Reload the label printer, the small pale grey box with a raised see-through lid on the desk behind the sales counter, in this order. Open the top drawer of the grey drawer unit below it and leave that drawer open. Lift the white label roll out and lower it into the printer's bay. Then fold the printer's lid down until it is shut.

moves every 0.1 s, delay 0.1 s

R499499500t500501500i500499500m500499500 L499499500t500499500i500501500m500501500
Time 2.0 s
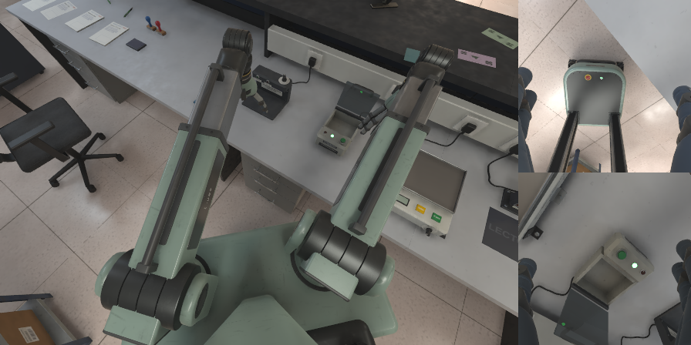C563 R603651370500600500401500483126t500425646i512574647m488574647e589593350 L483645380500600500599500517126t500575645i512426647m488426647e477589357

R496493501501502500500t500512500i500488500m500488500 L497501501500499498500t500488500i500512500m500512500
R492484503503504499500 L493503502500498494500i500512500m500512500
R488474505506506498500t500511499i500489499m500489499 L488505504500496490500t500489500i500511500m500511500
R484467506507508498500t500507499i500490499m500490499 L482507505499494485500t500493499i500511499m500511499
R483464507508509498500t500506500i500496500m500496500 L479510506499493482500t500494500i500511500m500511500
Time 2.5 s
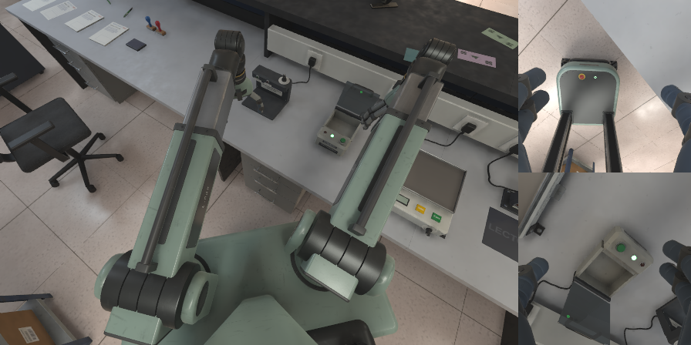C563 R599644372502600505401502489102t500439645i512559647m488559647e585588348 L480647381510600500597490521103t500561646i512441647m488441647e469590357

R482463507508509498500t500506500i500495500m500495500 L477511507499492480500t500494500i500511500m500511500
R482463508508509498500t500500501i500498500m500498500 L476512508498492480500t500494500i500512500m500512500
R482463507508509498500t500502501i500491500m500491500 L476511508497492480500t500493500i500512500m500512500
R483463507509509499500t500502500i500498500m500498500 L476511508497492480500t500492500i500512500m500512500
R483463507509509499500t500502499i500498500m500498500 L476512507497492479500t500491500i500512500m500512500
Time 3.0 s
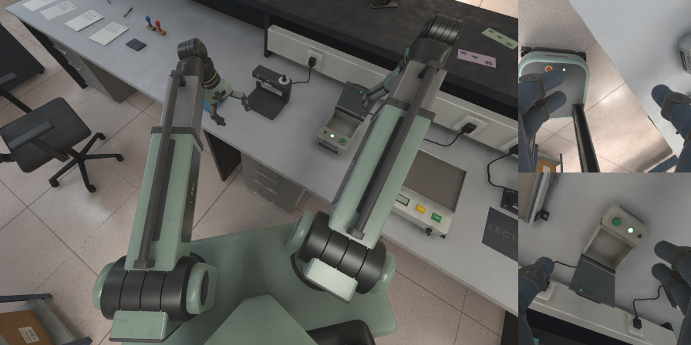C563 R592628376506598517400506503090t500444646i512551647m488551647e577576345 L471652385538592499587464533076t500552646i512458647m488458647e448598361

R483463507509509499500t500511500i500493501m500493501 L476512507496492479500t500491500i500512500m500512500
R482463508509509500500t500501500i500502500m500502500 L476512507496492480500t500491500i500512500m500512500
R482463508509509500500 L477512508495493480500t500491500i500511500m500511500
R482464508509509500500 L477512508495493480500t500489500i500505500m500505500
R482464507509509500500 L477513508494494480500t500488500i500504500m500504500
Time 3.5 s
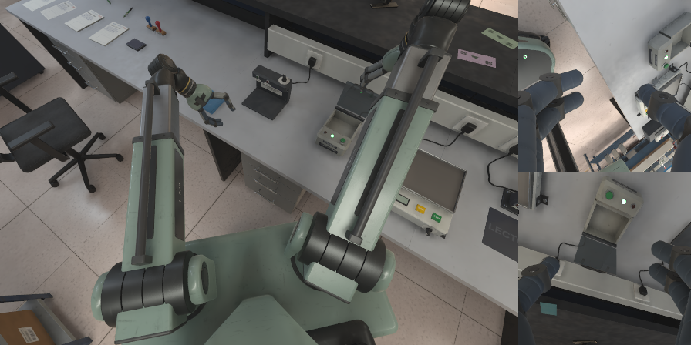C563 R585613379510595528402505518089t500447646i512552647m488552647e569566342 L462657388565576499569443545046t500538646i512474647m488474647e427610364

R483464507509509500500 L477513508494494480500t500488500
R483463507509509501500 L478513507494495480500t500497499i500504499m500504499
R483463508509508501500 L479512507494495481500t500490497i500510498m500510498
R484466507508507501500 L482510506495496484500t500495499i500503499m500503499
R487471506507506501500 L486507504496497488500t500489498i500506499m500506499
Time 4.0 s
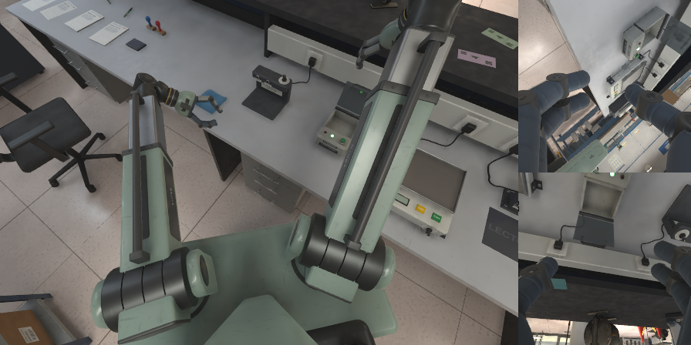C563 R579599383514591538405502530090t500446646i512553647m488553647e563557340 L454662391582557498548432555028t500526644i512480646m488480646e413622368

R491480504505505500500 L491504502497498492500t500501501i500495501m500495501
R495489502 L496502501
hold
Lt500502501
hold
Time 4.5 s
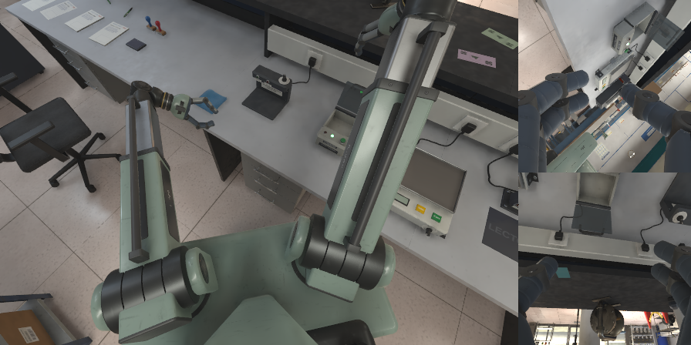C563 R576592384516589542406500535090t500446646i512553647m488553647e559552339 L452663392587549499541429558031t500525645i512477646m488477646e407629370

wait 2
R500501500 L500501500
R500505500e501506500 L499505500e500505500
R500509500e501510499 L499509500e500509500
R500513500e501514500 L500514500e500515500
R500517500e500518500 L500517500e501517499
R500521500e500522499 L500521500e500521500
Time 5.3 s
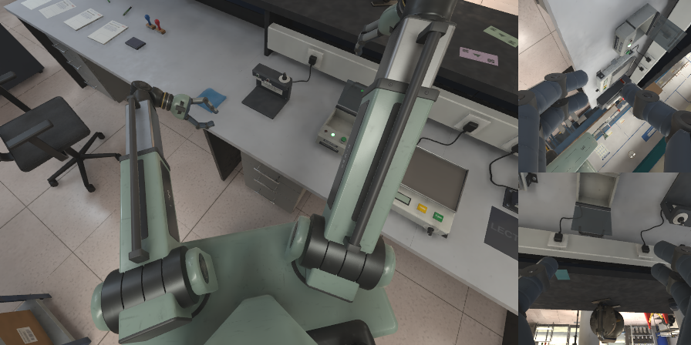C564 R574593384516589542406500534090t500446646i512553647m488553647e558553339 L450663391587549499540429558031t500525645i512477646m488477646e405630368

R499526500e500527499 L500526500e500526500
R499530500e500530499 L500530500e500530500
R499533500e500533499 L500533500e500532500
R500531500e501532499 L500531500e500531500
R500530500e501530499 L500530500e500530500
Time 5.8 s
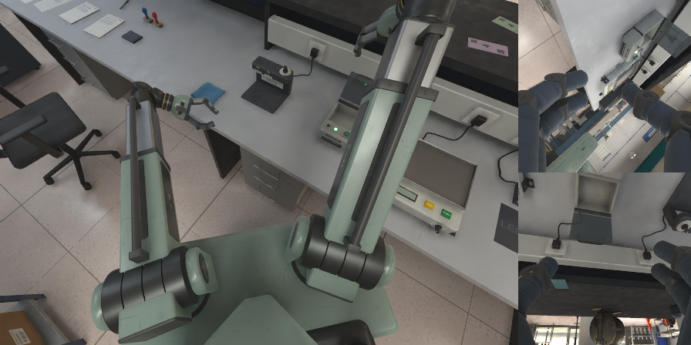C563 R578593387515589543406500533090t500446646i512553647m488553647e562553341 L453664392587549500539429559031t500525645i512477646m488477646e409630369

R500527500e501528499 L500527500e500528500
R500526499e501527499 L500526500e500527500
R500527499e501528499 L500527500e500528500
R500528500e501529499 L500528500e500528500
R500528500e500529499 L500528499e500529500
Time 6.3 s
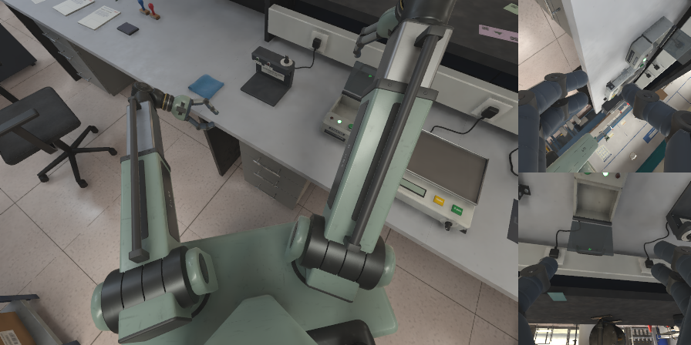C564 R583596385515589543406500533090t500446646i512553647m488553647e567557340 L459667391587549500540429559031t500525645i512477646m488477646e414634368

R500528500e500529499 L500528500e500529500
R500528500e500529499 L499528500e500529500
R499528500e500529499 L499529500e500529500
R499529500e500530499 L500529500e500529500
R499527500e500528499 L500527500e500528500
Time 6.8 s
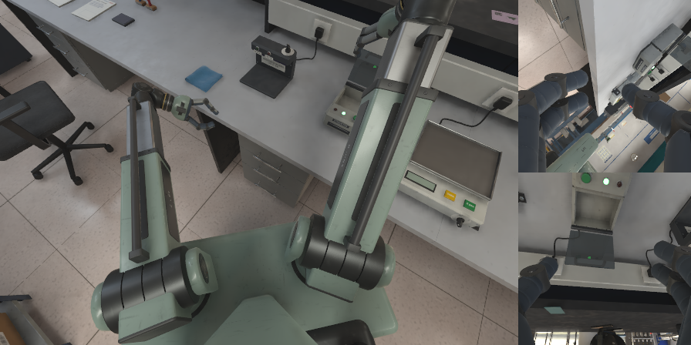C564 R582590381516589542406500534090t500446646i512553647m488553647e566550336 L458661388587549500540429558031t500525645i512477646m488477646e413627365

R500527500e501528499 L500527500e500528500
R500527500e501528499 L500528500e500528500
R500528500e501529499 L500529499e500529500
R500529500e501530499 L500529500e500529500
R500529500e501530499 L500528500e500529500
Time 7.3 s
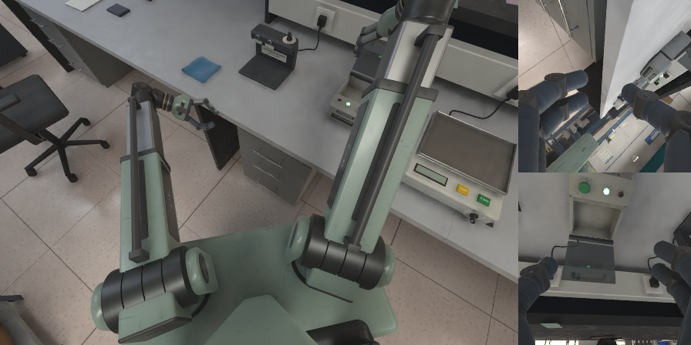C564 R578597382516589542406500535090t500446646i512553647m488553647e561558337 L453668390587549499541429558031t500525645i512477646m488477646e408635368

R500528500e501529499 L500528500e500528500
R500529500e500530499 L500529500e500529500
R500528499e500529499 L500528500e500529500
R500529499e500530499 L500529500e500529500
R500528500e500529499 L500528500e500529500
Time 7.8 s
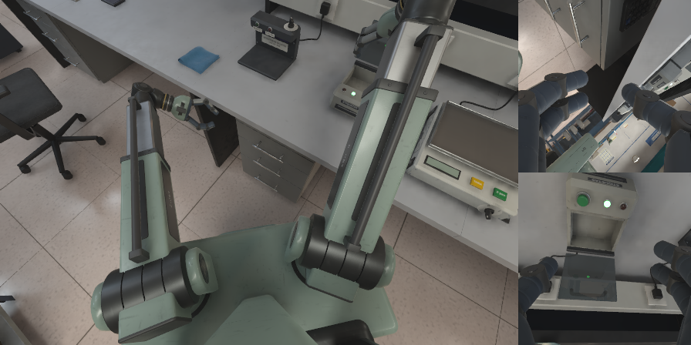C563 R579595384515589542406500533090t500446646i512553647m488553647e563554339 L454665390587549500540429559031t500525645i512477646m488477646e410631367

R500528500e500529499 L500528500e500529500
R500528500e500529499 L500528500e500529500
R499528500e500529499 L500528500e500528500
R499528500e500529499 L500528500e500528500
R500528500e500529499 L499528500e500528500
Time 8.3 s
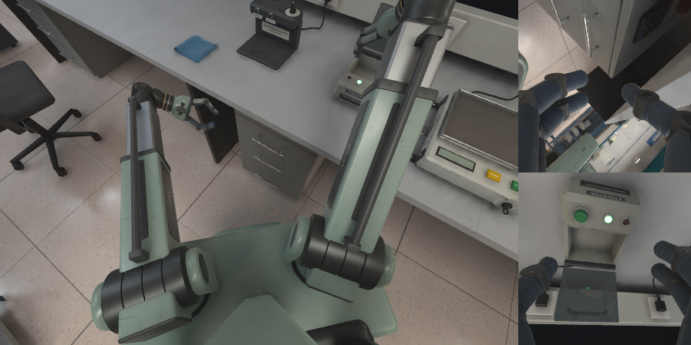C563 R581597389515589543406500533090t500446646i512553647m488553647e565559344 L457668395587549500539429559031t500525645i512477646m488477646e412635371

R500526500e501527499 L499526500e500527500
R500523500e501525500 L500524500e500525500
R500519500e501521500 L500520499e501521499
R500515500 L500515499
R500511500e501512499 L500511500e500511499
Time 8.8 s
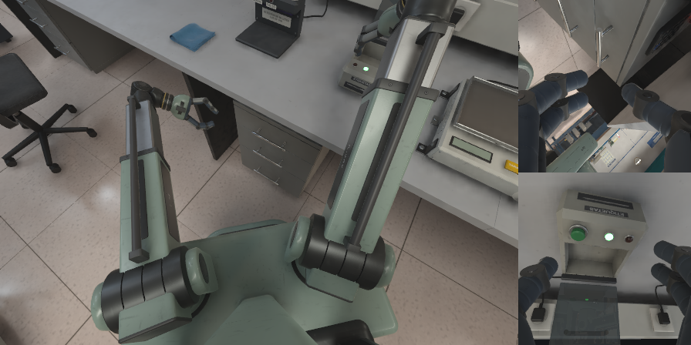C563 R579594385516589542406500534090t500446646i512553647m488553647e563554340 L454665392587549499540429558031t500525645i512477646m488477646e410631369

R500507500 L500506500
L500504500
hold
hold
L509506500500501500500
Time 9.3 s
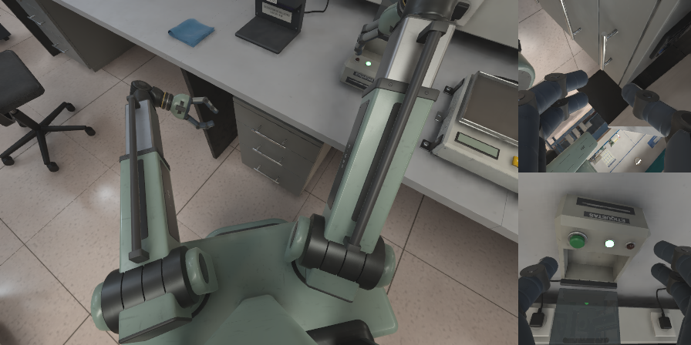C563 R580592386515589542406500533090t500446646i512553647m488553647e564552340 L455662391587549500540429559031t500525645i512477646m488477646e411629368

L519512500500502499500
L532520501499503498500
L540526501498503497500
L546529501498503497500
L548530501498503497500
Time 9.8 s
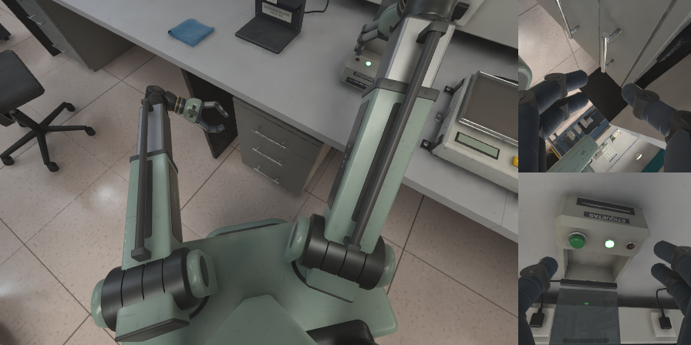C563 R580592386515589542406500533090t500446646i512553647m488553647e564552340 L468671392588546496540429558031t500525645i512477646m488477646e421637371

L549530500498504497500
L549530501498504497500
L548530500498503497500
L546528500499503498500
L541524498499502498500
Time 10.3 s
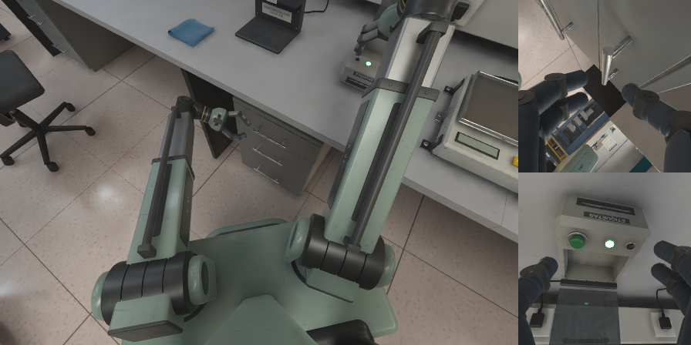C563 R580592386515589542406500533090t500446646i512553647m488553647e564552340 L489684392590542490540429558031t500525645i512477646m488477646e438650375

L536519497t500495500i500504500m500504500
L529515497
L524510497t500495500i500505500m500505500
L515505499t500495500i500505500m500505500
L508501500t500495500i500504500m500504500
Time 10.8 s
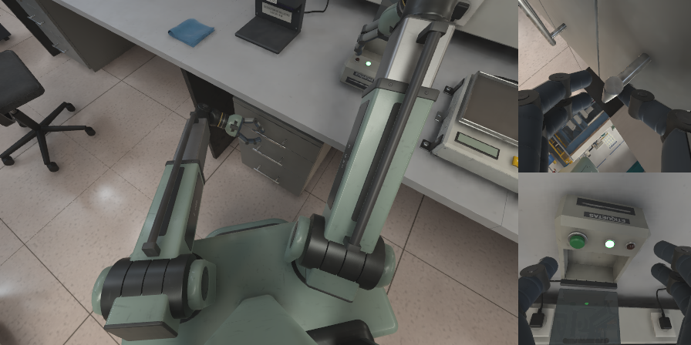C563 R580592386515589542406500533090t500446646i512553647m488553647e564552340 L501690391590541489540429558022t500520645i512481646m488481646e447656375

L502499501t500495500i500505500m500505500
Lt500495500i500505500m500505500
Lt500495500i500505500m500505500
Lt500499500i500505500m500505500
Lt500501500i500505500m500505500
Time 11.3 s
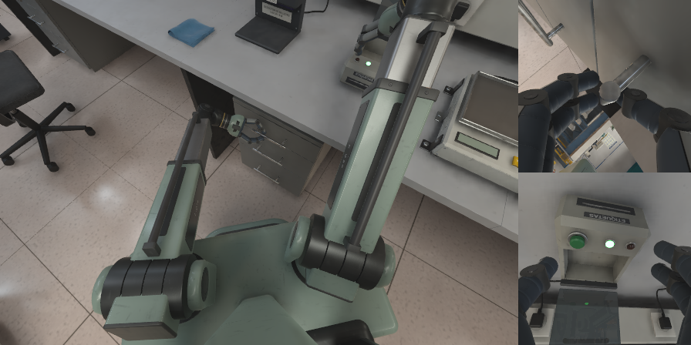C563 R580592386515589542406500533090t500446646i512553647m488553647e564552340 L502690391590541489540429558008t500514646i512488646m488488647e448656375

Li500505500m500505500
Li500505500m500499500
Li500505500m500499500
Lt500489496i500505497m500508497
Lt500480491i500511494m500516494
L500499500t500477489i500513493m500519492
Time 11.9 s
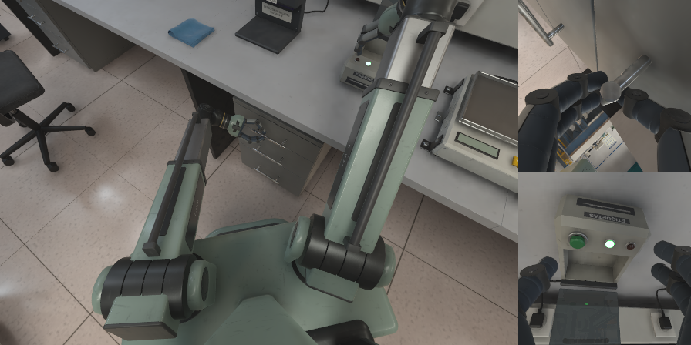C563 R580592386515589542406500533090t500446646i512553647m488553647e564552340 L502690391590541489540429558002t500513645i512497645m488490647e448656375

Lm500519491
Lt500479489i500508496m500521490
L499499500t500477488i500508496m500523489
Lt500477487
hold
Lt500478488
L497499496
L492498489
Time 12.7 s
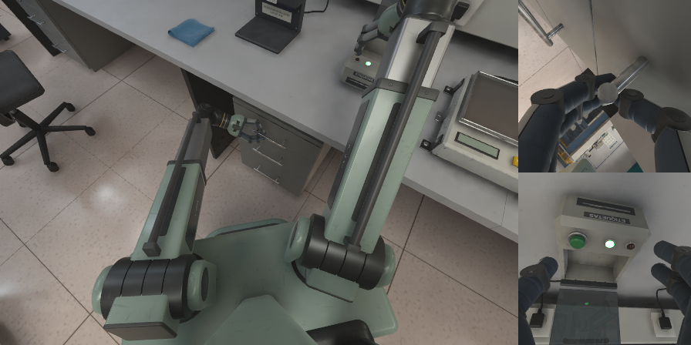C563 R580592386515589542406500533090t500446646i512553647m488553647e564552340 L502690391590542488540429558000t500511645i512503642m488490647e448656375

L485498480
L479498472
L474498465i500508495
L470498458
L466499452
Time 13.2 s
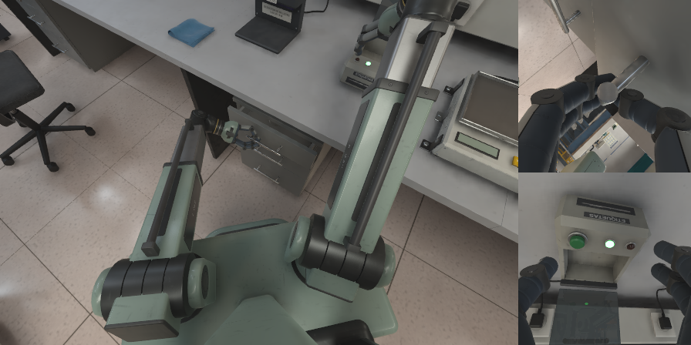C563 R580592386515589542406500533090t500446646i512553647m488553647e564552340 L496690381590542489540429558000t500511645i512503642m488490647e444655367

L462499447
L460498444
L459498443
L459499442
L459499442
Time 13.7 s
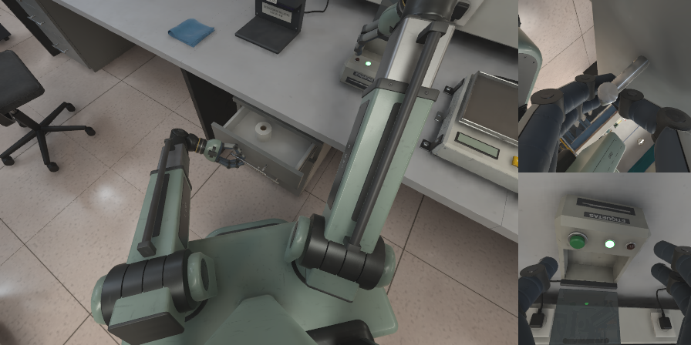C563 R580592386515589542406500533090t500446646i512553647m488553647e564552340 L480690359590542489540429558000t500511645i512503642m488490647e432654346

L459499442
L459499443
L459499443
L459499443
L460498445
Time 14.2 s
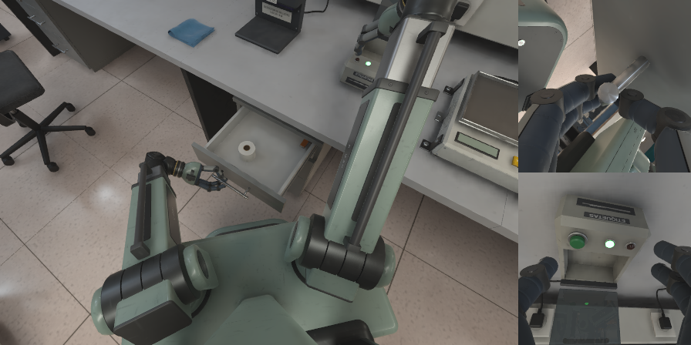C563 R580592386515589542406500533090t500446646i512553647m488553647e564552340 L462690332590541489540429558000t500511645i512503642m488490647e417653319

L463499449
L467499456
L472499462i500508495m500524488
L476499469
L481499475
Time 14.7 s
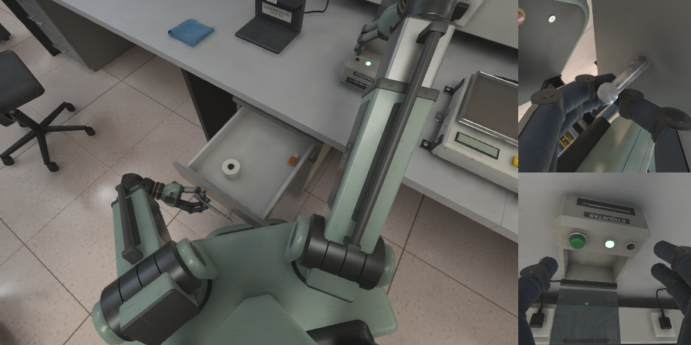C563 R580592386515589542406500533090t500446646i512553647m488553647e564552341 L449690313590541489540429558000t500511645i512503642m488490647e408652304

L484499481
L487499485
L490499490
hold
hold
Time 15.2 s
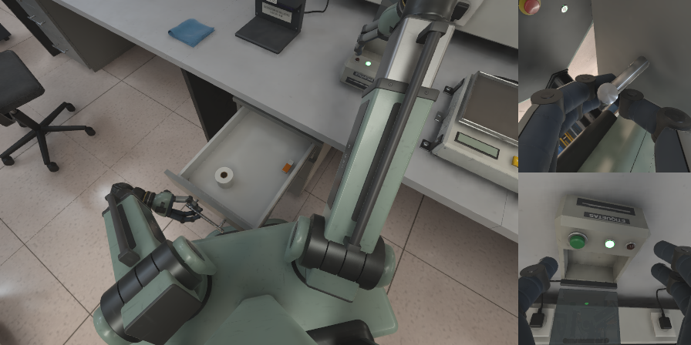C563 R580592386515589542406500533090t500446646i512553647m488553647e564552341 L445690307590541489540429558000t500511645i512503642m488490647e405652299

L498499500
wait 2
R489502497500502501500t500505500i500495500m500495500 Lt500489495i500504498m500513495
R476506494500504501500 L497500500t500501500i500501500m500501500
R460511490499506501500t500501500i500499500m500499500 Lt500502500i500498500m500498500
R450515487498508501500t500507499i500495500m500495500 Lt500503500i500496500m500496500
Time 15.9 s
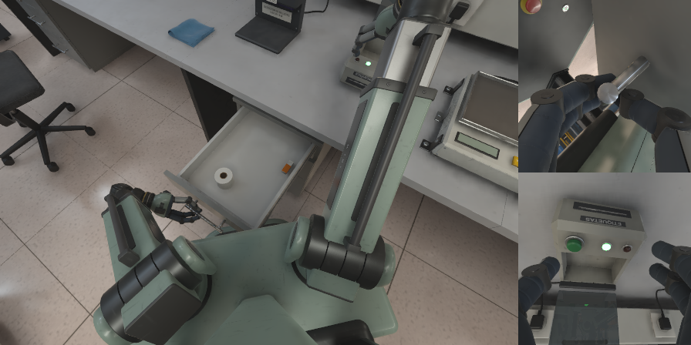C563 R575593384516589542407500536082t500450646i512549647m488549647e558554339 L444690306590541489540429558000t500513646i512503642m488489647e404652299

R443517484498509502500t500501500i500499500m500499500 Lt500509499i500485501m500489499
R440518483498510502500t500505500i500493500m500493500 Lt500515499i500475503m500486499
R439518483498510502500t500497500i500499500m500499500 L500499500t500511500i500478504m500490500
R438518484498511502500t500498500i500501500m500501500 Lt500504500i500486503m500495500
R438518484498511502500
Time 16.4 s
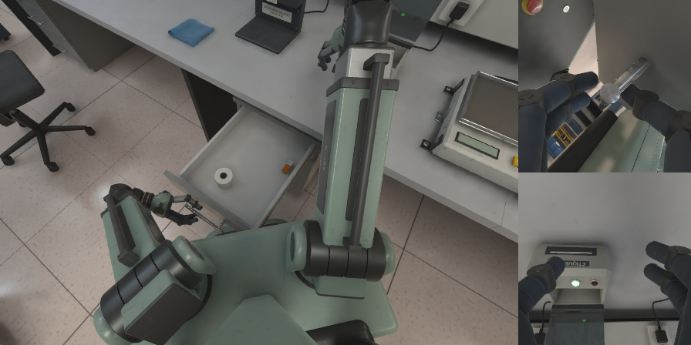C563 R551601377520591537413499549076t500452646i512546647m488545647e536560334 L444690307590541489540429558031t500526645i512480645m488477647e404652299

R439518483498510502500
R439518483498510501500
R439519483498510501500 L499499501i500499500
R439521483499510501500 L492496502500498502500
R441522482499510502500 L484493504501497504500
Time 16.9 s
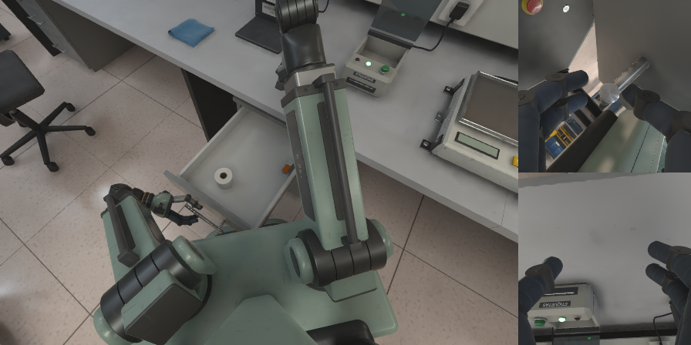C563 R524609370524592532421499562080t500451646i512548647m488548647e514567330 L444690307590542489540429558031t500525645i512477646m488476647e404652299

R442525481499510501500 L476490506502495506500
R443527481499509501500 L471488507503494507500
R445530480499508501500 L469487508503493507500
R447533479499508501500 L469487508503492507500
R450536478499507501500 L473489507502493506500
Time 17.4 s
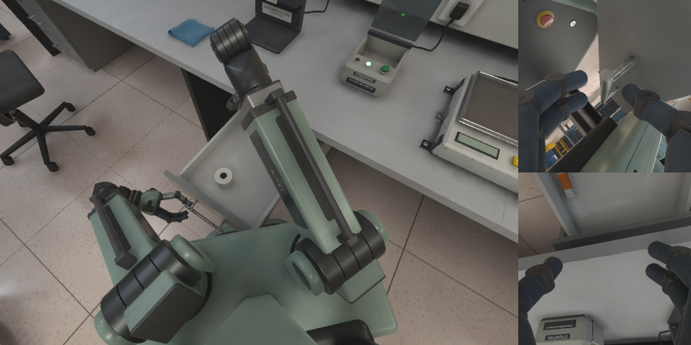C563 R502619363527592528430499571080t500451646i512548647m488548647e498574327 L434687309587549496541431559032t500525645i512476646m488476647e398646297

R452538478499507501500 L479492506502495505500
R455541477499506501500 L487495504
R457543476499506501500
R461546475499505501500
R464548475499504501500
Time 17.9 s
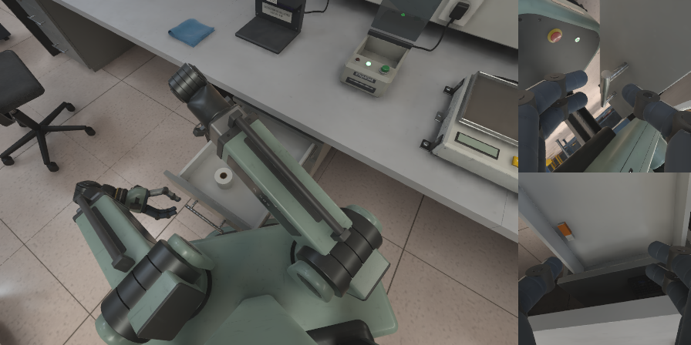C563 R482636353530592524438500578080t500451646i512548647m488548647e481587322 L426684312584554504542432560032t500525645i512476646m488476647e393641296

R468551475500503501500
R471552475500502501500
R475552476500502501500
R479550477
R484541481
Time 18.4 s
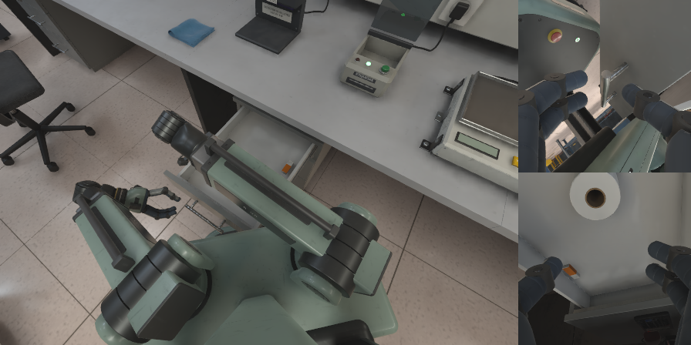C563 R467660341531592523442500581080t500451646i512548647m488548647e468607313 L426684312584554504542432560032t500525645i512476646m488476647e393641296

R490530486
R495517492
R498508497
hold
hold
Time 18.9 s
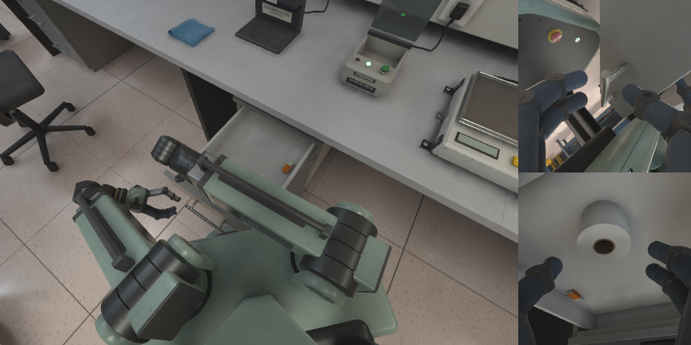C563 R463671336531593522442500581080t500451646i512548647m488548647e466613310 L426684312584554504542432560032t500525645i512476646m488476647e393641296

hold
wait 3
R501498501
hold
hold
hold
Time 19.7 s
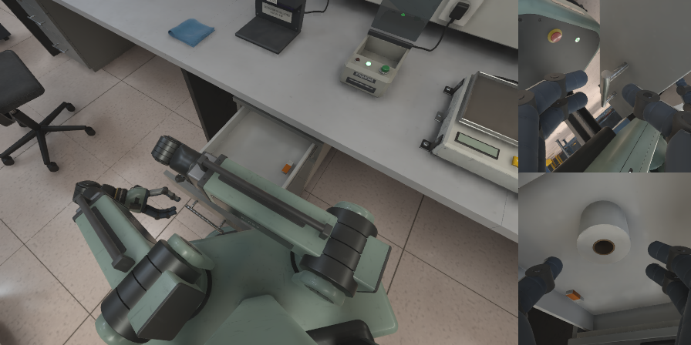C563 R463671337530593522442500581080t500451646i512548647m488548647e466613310 L426684312584554504542432560032t500525645i512476646m488476647e393641296

R502508501
R505517503
R508525504
R509527505t500505500i500495500m500495500
R508525506
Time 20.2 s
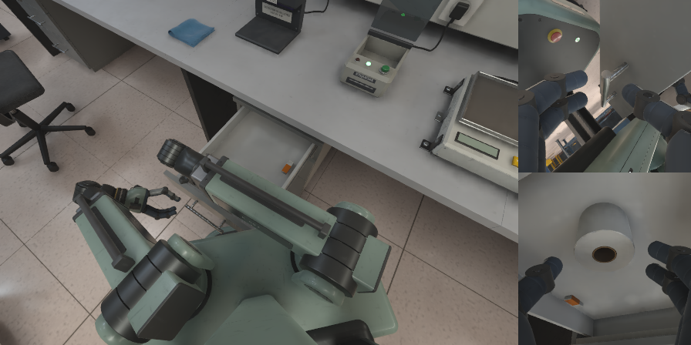C563 R465677338530593522442500581080t500451646i512548647m488548647e467617311 L426684312584554504542432560032t500525645i512476646m488476647e393641296

R507521505i500495500m500495500
R505513504t500503500i500495500m500495500
R503506502i500495500m500495500
Rt500504500i500495500m500495500
Rt500504500i500495500m500495500
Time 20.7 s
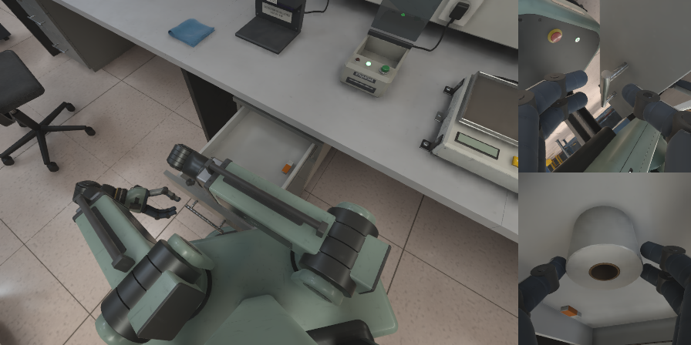C563 R467683339530593522442500581067t500456646i512540647m488540647e469623312 L426684312584554504542432560032t500525645i512476646m488476647e393641296

Rt500504500i500495500m500495500
Rt500500499i500500499m500495500
Rt500506499i500496499
Rt500513498i500491499m500492499
Rt500519497i500487499m500489498
Rm500488498
R500494500t500519497i500486498m500486498
R500483500t500518497
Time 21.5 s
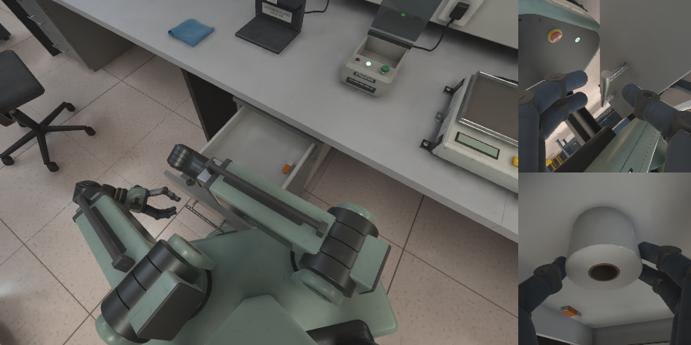C563 R467683339530593522442500581060t500460645i512537647m488537647e469623312 L426684312584554504542432560032t500525645i512476646m488476647e393641296

R501469501
R502455502
R505446505500499500500
R508440508500497500500
R512438512500495500500
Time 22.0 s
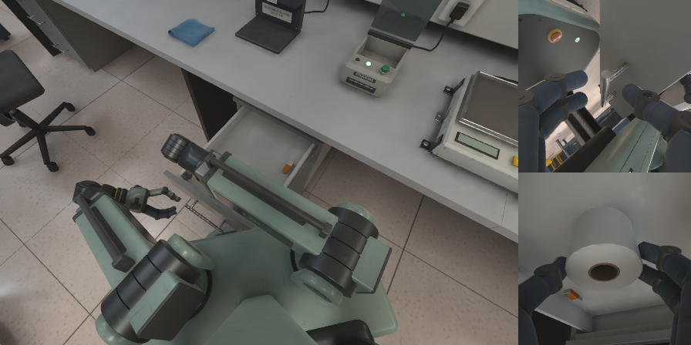C563 R468670340530593522442499581060t500460645i512537647m488537647e470612312 L426684312584554504542432560032t500525645i512476646m488476647e393641296

R517438517500494500500
R521439522500492499500
R523440524500492499500
R524440526501491499500
R525440526501491500500
